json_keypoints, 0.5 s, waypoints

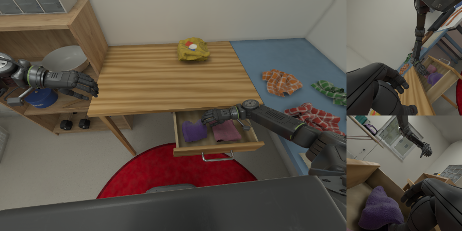R 427 -210 744, 1 56 -83, 2 83 56, 42, tips 13 12 104, 18 67 105, 3 67 105, -10 67 103, -23 69 92. L 451 245 982, 8 -43 -90, 5 90 -43, 31, tips 13 -18 104, 18 -61 105, 3 -61 105, -11 -61 102, -23 -63 91. Base. Head -6 57. Camera 122 -7 1331, 54 -5 -84, -10 -100 0
{"right": {"points": [425.8, -277.0, 843.5, 426.6, -235.8, 726.6, 427.5, -184.4, 761.2], "thumb": [12.7, 12.4, 104.2], "index": [17.6, 66.9, 105.4], "middle": [3.2, 67.1, 105.1], "ring": [-10.2, 67.1, 102.5], "little": [-23.2, 69.1, 91.7]}, "left": {"points": [441.2, 296.9, 1089.9, 452.4, 267.6, 971.4, 450.1, 222.0, 993.2], "thumb": [12.7, -17.8, 104.4], "index": [17.6, -61.0, 105.0], "middle": [3.2, -61.0, 105.5], "ring": [-10.5, -61.2, 102.2], "little": [-23.4, -62.7, 91.5]}, "base": [0.0, 0.0, 0.000], "head": [-0.100, 1.000]}

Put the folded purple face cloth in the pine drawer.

{"right": {"points": [429.0, -278.7, 828.8, 429.7, -236.4, 712.2, 430.7, -184.8, 747.8], "thumb": [12.8, 11.8, 104.2], "index": [17.5, 66.9, 105.7], "middle": [3.2, 67.0, 104.8], "ring": [-10.2, 66.6, 102.5], "little": [-23.3, 69.1, 91.7]}, "left": {"points": [441.3, 297.2, 1089.8, 452.4, 267.7, 971.3, 450.1, 222.3, 993.1], "thumb": [12.6, -18.0, 104.4], "index": [17.7, -60.9, 105.0], "middle": [3.2, -60.9, 105.5], "ring": [-10.5, -60.7, 102.2]}, "base": [-0.2, 0.0, 0.000], "head": [-0.100, 0.998]}
